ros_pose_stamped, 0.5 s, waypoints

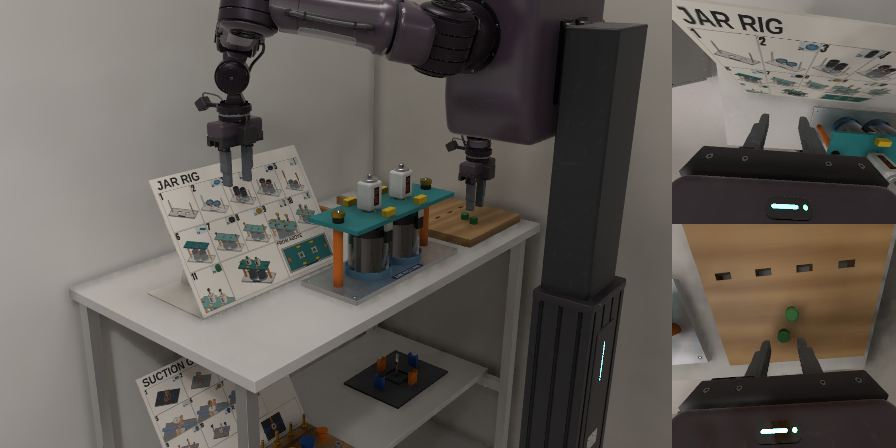R 354 -420 54, 1 0 -100, 0 -100 0, 38. L 521 266 243, 0 0 -100, 0 -100 0, 42. Base. Camera -578 1242 653, 61 -72 -33, -76 -65 0
right_pose: {position: {x: 0.3541, y: -0.4197, z: 0.0541}, orientation: {x: 1.000, y: -0.001, z: 0.003, w: 0.000}}
right_gripper: {position: 0.0377}
left_pose: {position: {x: 0.5212, y: 0.2658, z: 0.2429}, orientation: {x: 1.000, y: 0.000, z: 0.001, w: 0.002}}
left_gripper: {position: 0.0422}
base: {forward: 0.0000, left: 0.0000, turn_left: 0.000}

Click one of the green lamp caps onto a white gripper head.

right_pose: {position: {x: 0.3558, y: -0.4191, z: 0.0142}, orientation: {x: 1.000, y: -0.001, z: -0.001, w: 0.003}}
left_pose: {position: {x: 0.5212, y: 0.2658, z: 0.2428}, orientation: {x: 1.000, y: 0.000, z: 0.002, w: 0.003}}
